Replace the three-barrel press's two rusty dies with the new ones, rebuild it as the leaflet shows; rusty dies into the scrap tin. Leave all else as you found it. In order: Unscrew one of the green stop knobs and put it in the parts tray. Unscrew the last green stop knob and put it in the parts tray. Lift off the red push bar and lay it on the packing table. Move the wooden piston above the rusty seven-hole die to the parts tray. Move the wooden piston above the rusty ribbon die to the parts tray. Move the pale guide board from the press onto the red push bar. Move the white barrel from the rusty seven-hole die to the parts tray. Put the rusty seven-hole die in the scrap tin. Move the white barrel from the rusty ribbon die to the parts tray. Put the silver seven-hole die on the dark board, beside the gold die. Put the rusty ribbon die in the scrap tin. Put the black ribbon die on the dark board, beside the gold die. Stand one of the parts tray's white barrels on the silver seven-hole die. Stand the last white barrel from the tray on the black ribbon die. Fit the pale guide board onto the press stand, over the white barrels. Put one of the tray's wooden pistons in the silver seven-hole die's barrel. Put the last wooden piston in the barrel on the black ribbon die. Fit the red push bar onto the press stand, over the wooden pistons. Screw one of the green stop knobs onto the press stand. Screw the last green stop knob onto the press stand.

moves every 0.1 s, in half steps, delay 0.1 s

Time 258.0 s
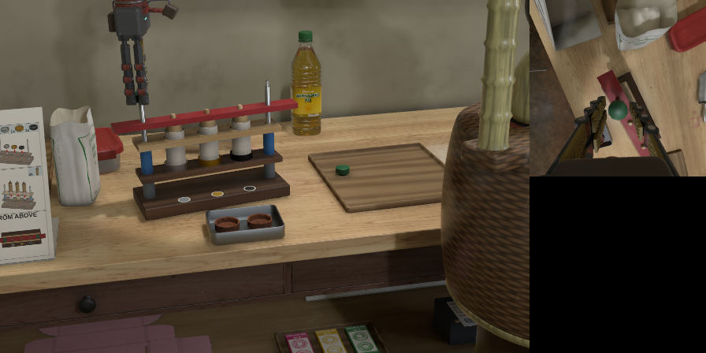C523 R428619651500600500496500600041e523523612

R504496500500378500500
R506496499500378500500
R504496498499378502500
R504494498499378502500
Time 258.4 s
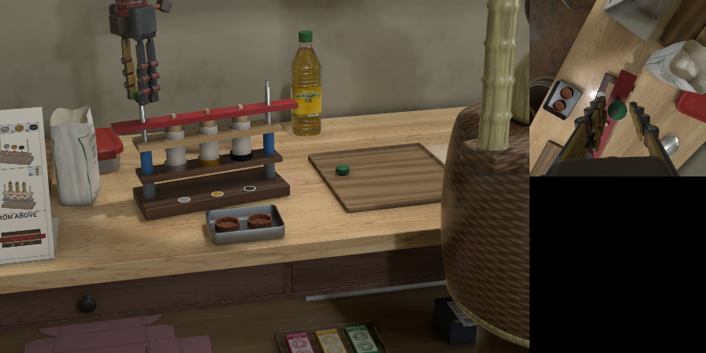C523 R428619651500600500427500568041e523523612

R504494498500380500500
R504496498500380500500
R504496498499380502500
R506496499499384502500
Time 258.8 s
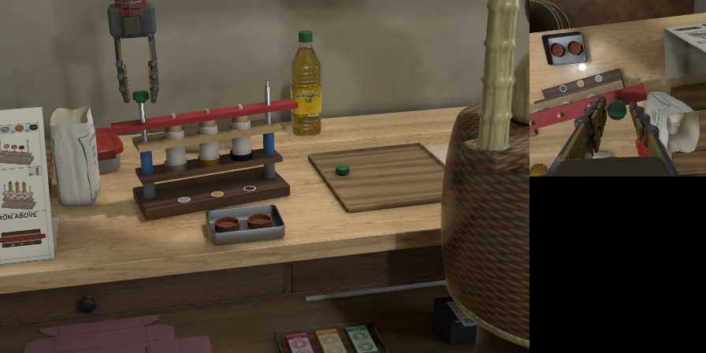C523 R428619651500600500401500487041e523523612

R506494499499396502482
R506496499500436500500
R503496499500476500500
hold
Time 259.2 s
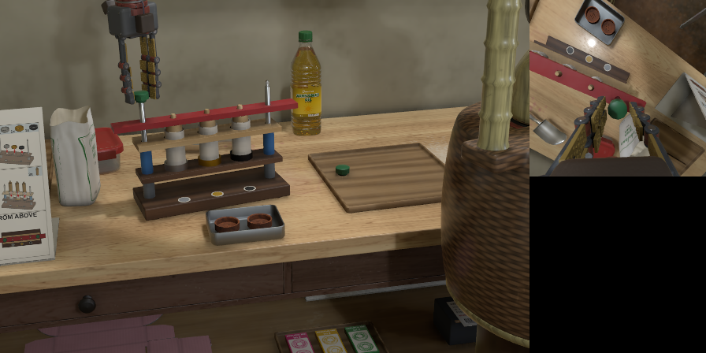C523 R428619651500600500434500425041e523523612

hold
hold
hold
hold
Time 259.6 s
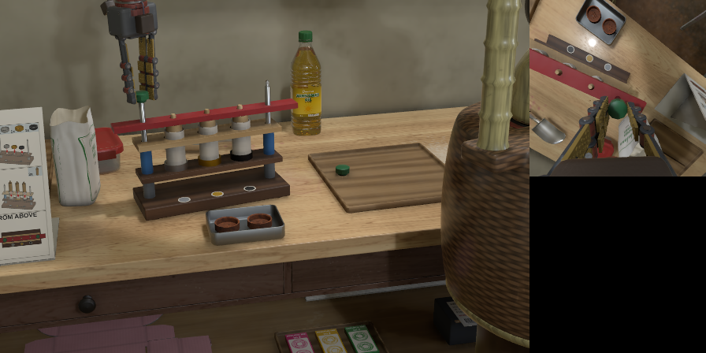C523 R428619651500600500434500425032e523523612

hold
hold
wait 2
R505494496500544500500
R505494496500588500500
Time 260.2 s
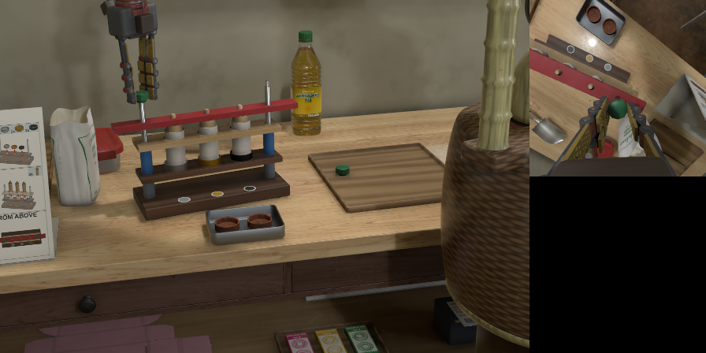C523 R428619651500600500432500427031e523523612

R505494496500612500500
R505496496500618500500
R503496495501622498500
R503496495501624498500
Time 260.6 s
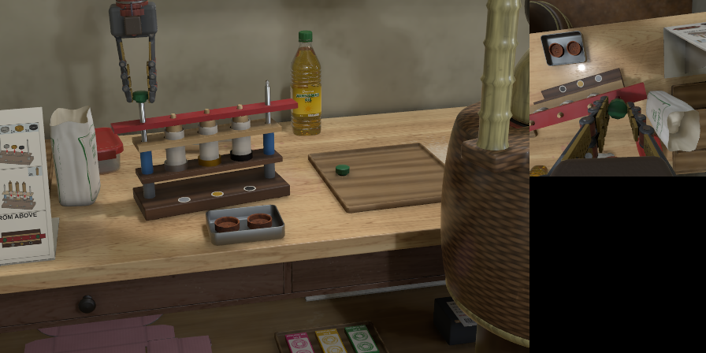C523 R428619652500600500400500499031e523522612

R503494495501624498500
R502494497501622498500
R500494496500622500500
R500494496500622500500
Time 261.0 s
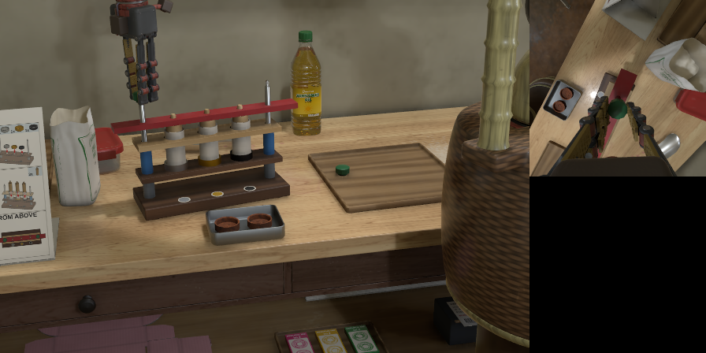C523 R428619651500600500428500569031e523523612

R500494496500624500500
R499494497502624501500
R499494497502622501500
R499496497502622501500
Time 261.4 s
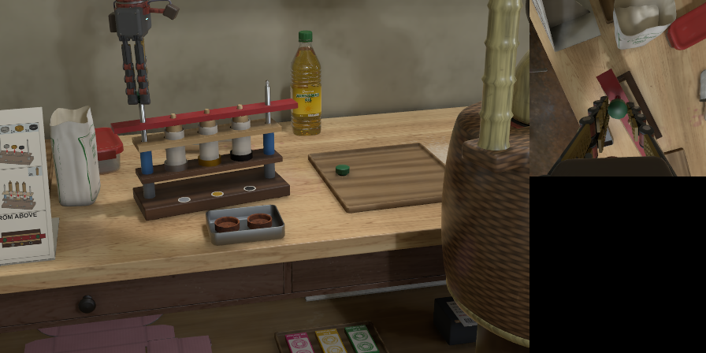C523 R428619651501600500508500600031e523523612

R498496499503624499500
R500496500503624499500
R500496500503622499500
R500496500503622499500
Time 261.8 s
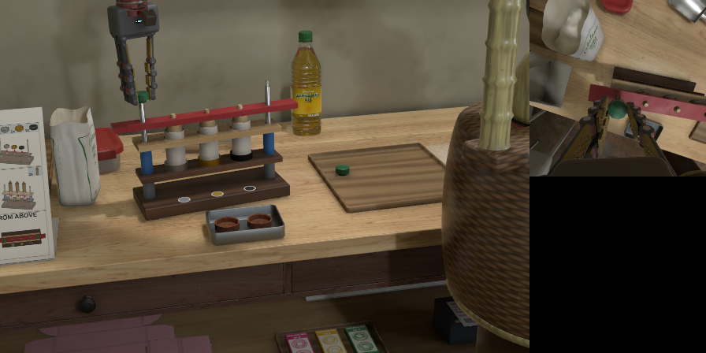C523 R428620651500600499588500547031e523523612

R500496500503624499500
R502496501504624498500
R502494501502622497500
R503494499501622498500
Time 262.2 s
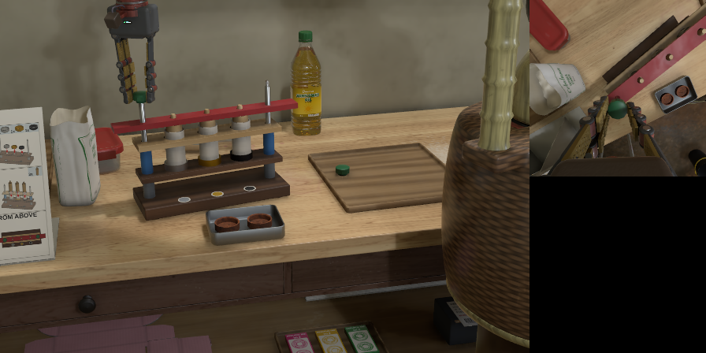C523 R428620651500600500592500461031e523523612

R503494499500622500500
R504494500501622498500
R504494500501616498500
R504494500501604498510
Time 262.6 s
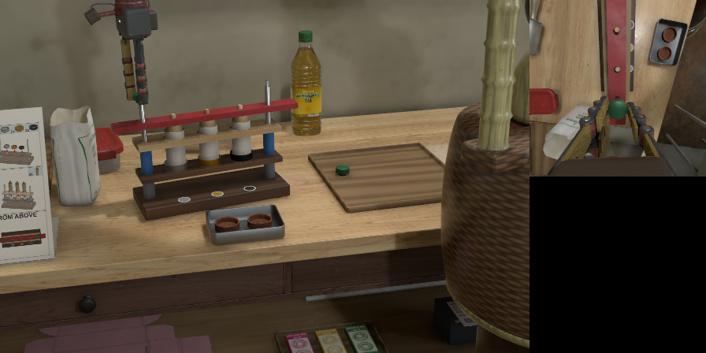C523 R428620651500600500539500408031e523523612

R506494499502564501500
R506494499502524501500
hold
hold
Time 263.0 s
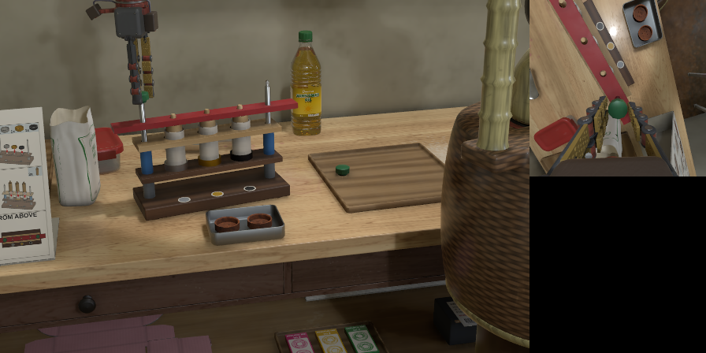C523 R428619651500600500490500400036e523522612

hold
R504498498500494500500
R504496498500460500500
R504496498500420500500
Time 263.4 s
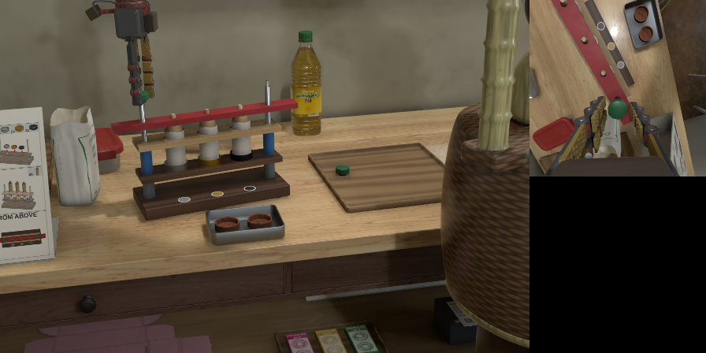C523 R428620651500600500495500400042e523523612

R504494498499394502500
R506496499497384501500
R504494500500380500500
R504496500500378500500
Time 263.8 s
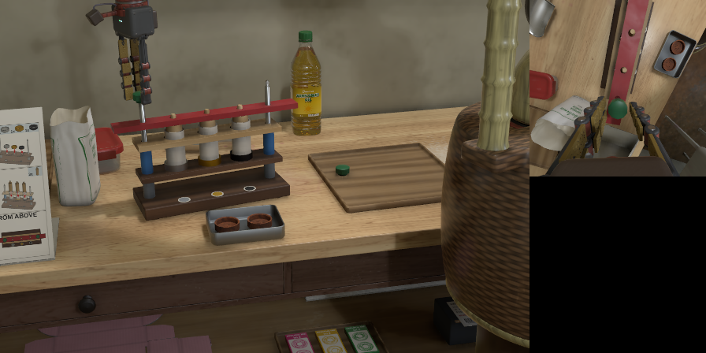C523 R428620651500600500566500425042e523523612

R504496498499378502500
R506496499497378501500
R506496499500378500500
R504496498500380500500
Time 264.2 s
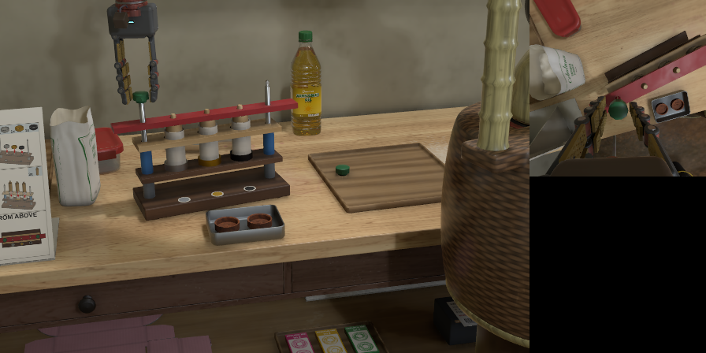C523 R428620651500600500600500504042e523523612

R504496498500388500500
R504494498499402502482
R506494499499438502500
R506496499500476500500
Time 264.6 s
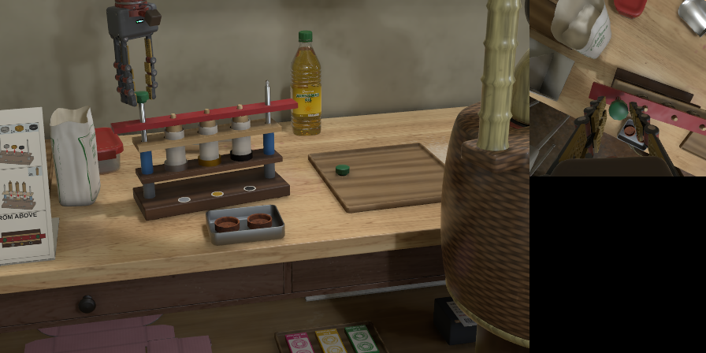C523 R428620651500600500570500572042e523523612

hold
hold
hold
hold
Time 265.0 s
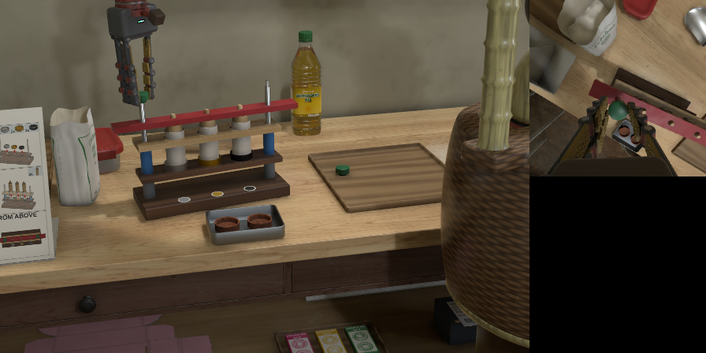C523 R428620651500600500566500575034e523523612

hold
hold
hold
R504494498500508500500
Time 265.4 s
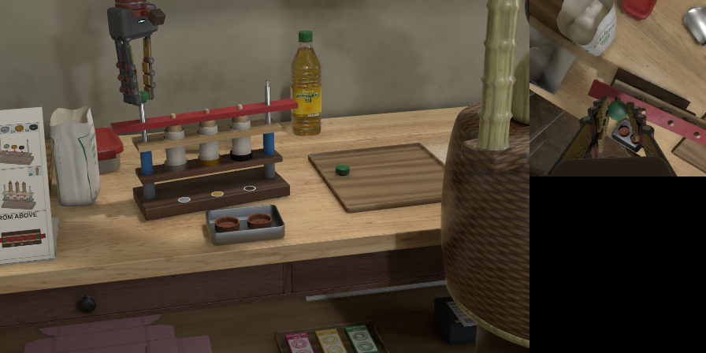C523 R428620651500600500566500575032e523523612

R504494498500546500500
R504494498500586500500
R502494497502606501500
R502494497502610501500
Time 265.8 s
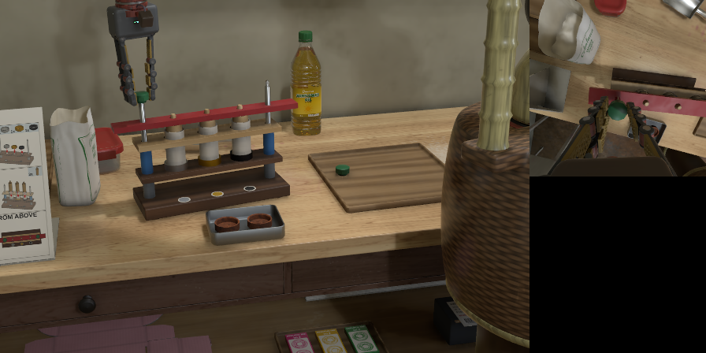C523 R428620651500600500591500542032e523523612

R502494497502612501500
R502494497501612498500
R502494497501612498500
R502494497503610499500
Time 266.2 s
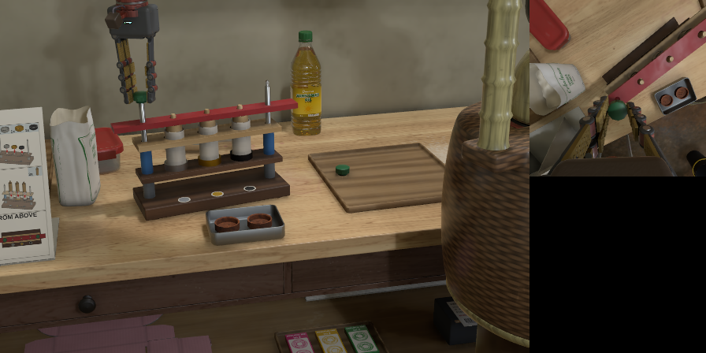C523 R428620651500600500593500463032e523523612

R501494498502598501500
R501494498500584500500
R501494498500566500500
R501494498500550500500
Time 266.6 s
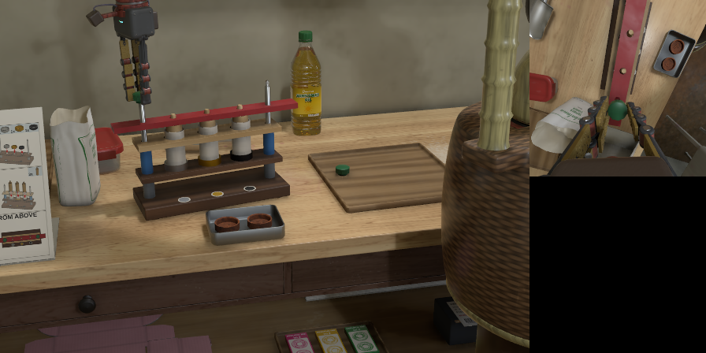C523 R428620651500600500556500417032e523523612

R501494498502530501500
hold
hold
hold
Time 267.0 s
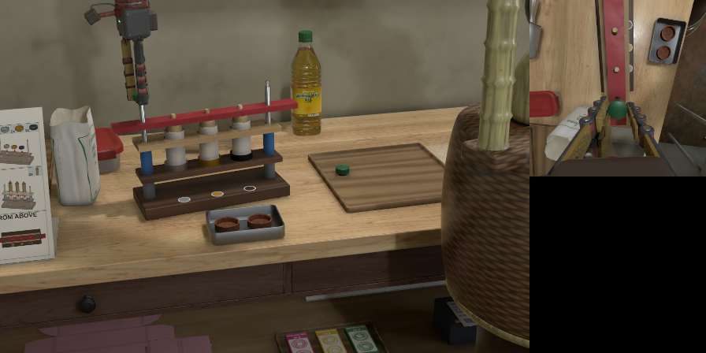C523 R428620651500600500536500407032e523523612

R504494498500504500516
hold
hold
hold
hold
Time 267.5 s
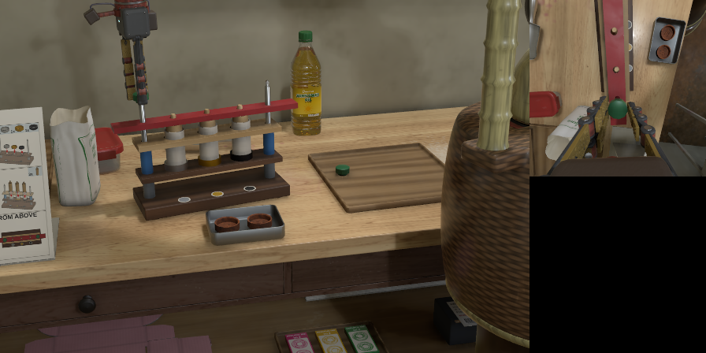C523 R428620651500600500535500406037e523523612

hold
hold
R504496500
hold
hold
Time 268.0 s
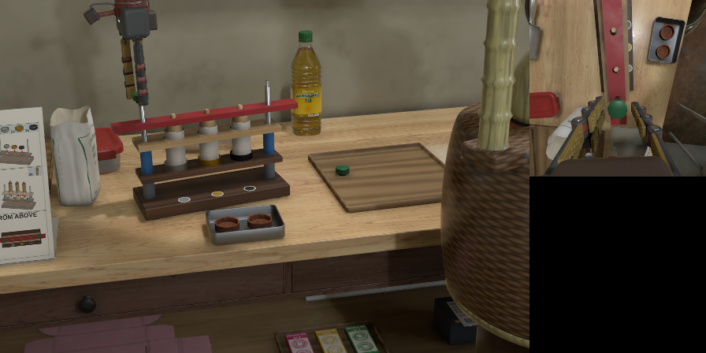C523 R428620651500600500534500406048e523523612

hold
hold
hold
R507496497
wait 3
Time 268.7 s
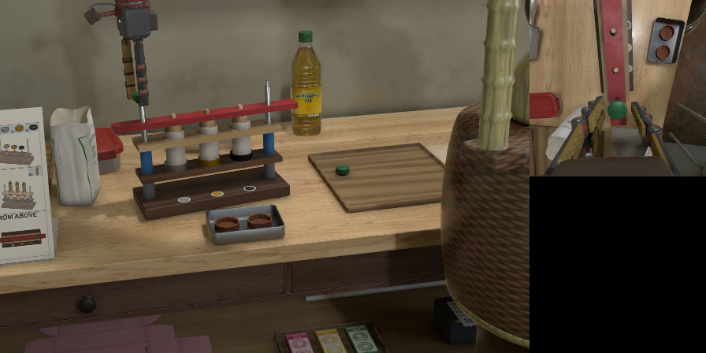C523 R428620651500600500534500406048e523523612

R504476498
R508458498500498500503
R530446505501496503500
R558452513500494500500
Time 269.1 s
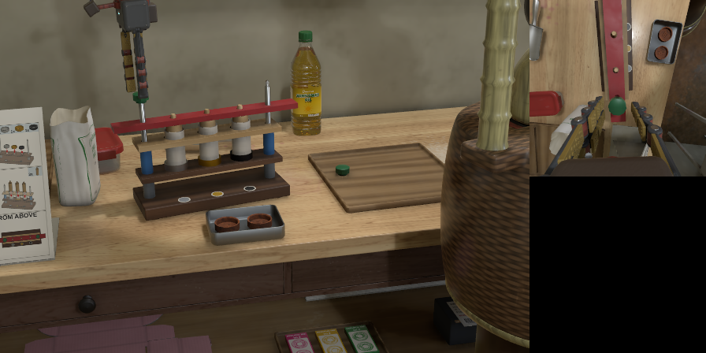C523 R429615651500600500535500406048e524521612

R586460521500484500500
R603474525500470500500
R613488527498454499500
R614494525498438499500
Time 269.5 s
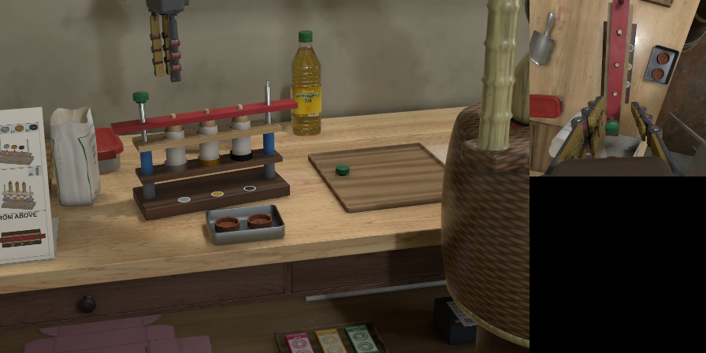C523 R447608656499600500550501413048e535504612

R614502522498422499500
R612508521500410500500
R613516520501400498500
R610522520501392498500
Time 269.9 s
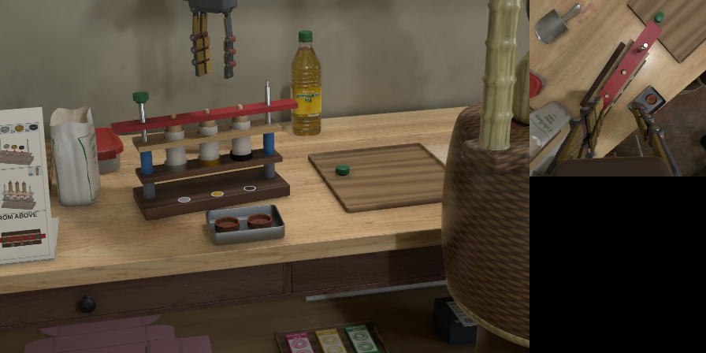C523 R470610661499600500590501456051e549491613

R605528522499388497500
R598530524498388499500
R594532527498390499500
R592532530500390500500
